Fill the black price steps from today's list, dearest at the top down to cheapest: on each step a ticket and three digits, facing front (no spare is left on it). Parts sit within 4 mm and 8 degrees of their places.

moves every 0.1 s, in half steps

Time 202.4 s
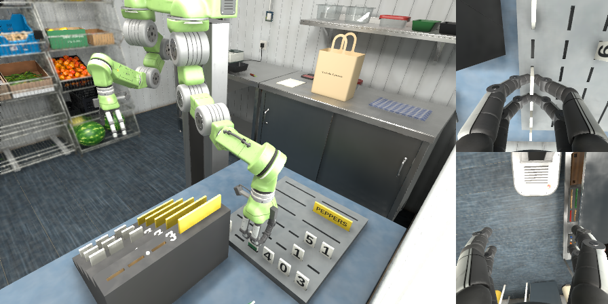C531 R387630503500600500564500423126t518426647i518574647m482574647r482426647e409596572 L529650382500600500570500571000t518508646i518492647m482495645r482505645e493592451

L499476502
L499482502
hold
hold
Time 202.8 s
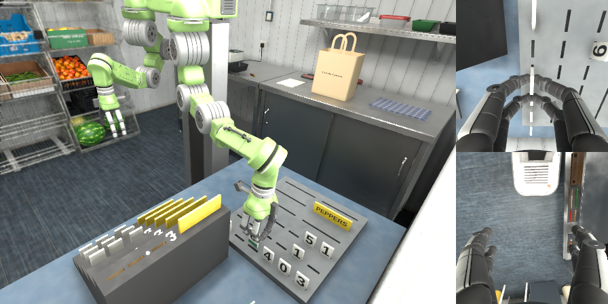C531 R387630503500600500564500423126t518426647i518574647m482574647r482426647e409596572 L529647382500600500570500571000t518508646i518492647m482495645r482505645e493590451

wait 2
L500498503
L498484496501504498500
L492456481502512497500
L482436458502522494500
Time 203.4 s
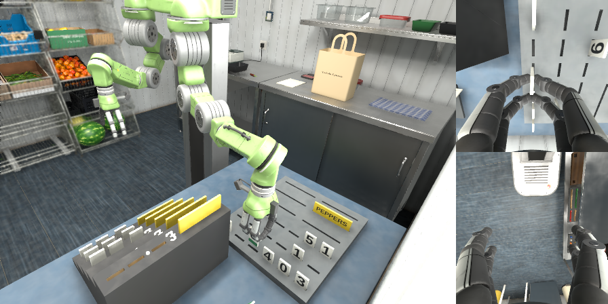C531 R387630503500600500564500423126t518426647i518574647m482574647r482426647e409596572 L529644380501600501573499569000t518508646i518492647m482495645r482505645e493588449

L473432435502530491500
L460436422502538491500
L449440419502542488500
L441444423500544487500
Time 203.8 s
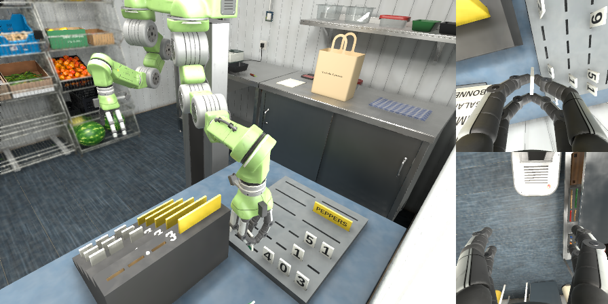C531 R387630503500600500564500423126t518426647i518574647m482574647r482426647e409596572 L521630365508600501588492547000t518508646i518492647m482495645r482505645e491579436

L431442430499546489500
L424442442497546488500
L416440454496548486500
L410440469494548488500
